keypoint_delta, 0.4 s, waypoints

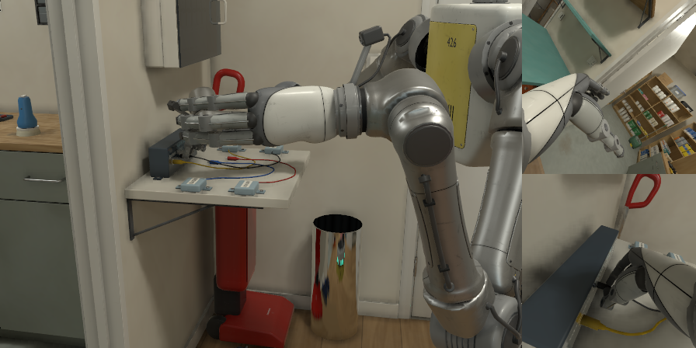R -228 449 1629, -37 93 7, 20 1 98, 0, tips 18 40 123, 19 61 123, 7 49 68, -11 47 60. L -51 124 698, -75 9 66, 66 -2 75, 104, tips 9 10 133, 25 -112 135, 6 -113 135, -11 -113 131. Base. Camera 489, 0 30 95, 100 1 0

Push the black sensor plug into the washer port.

R492500501500500499500500499t505535479i508469476m500500500r500500500 L499500500 B500500500
